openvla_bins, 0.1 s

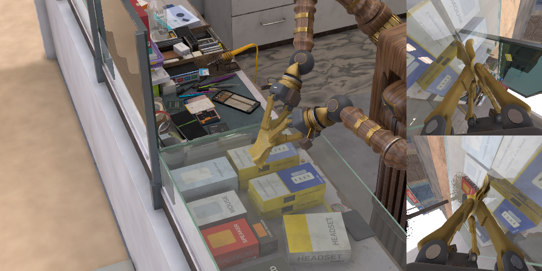R 183 -23 1906, -46 88 -9, 70 42 58, 4. L 197 9 1857, -73 37 58, -69 -43 -58, 4. Camera 1365, -5 -79 -61

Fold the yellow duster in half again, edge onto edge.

136 132 134 125 124 133 0 137 132 134 126 124 134 13
